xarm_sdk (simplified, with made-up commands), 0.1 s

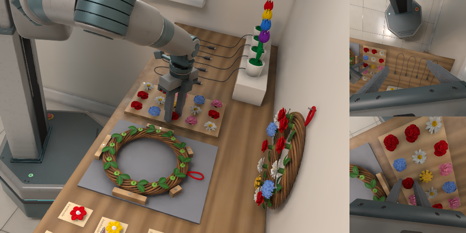R 492 -374 20, 0 0 -100, 77 64 0, 38. L 441 -10 313, 0 0 -100, 0 100 0, 128. Camera 346 -1194 728, 14 75 -65, 99 -8 12
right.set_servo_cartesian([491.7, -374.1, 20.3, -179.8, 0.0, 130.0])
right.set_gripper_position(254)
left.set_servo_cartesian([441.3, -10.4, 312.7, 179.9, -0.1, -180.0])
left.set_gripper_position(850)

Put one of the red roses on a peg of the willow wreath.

right.set_servo_cartesian([491.9, -374.0, 20.4, -179.8, 0.0, 130.0])
right.set_gripper_position(158)
left.set_servo_cartesian([441.2, -10.3, 312.7, 180.0, -0.1, -180.0])
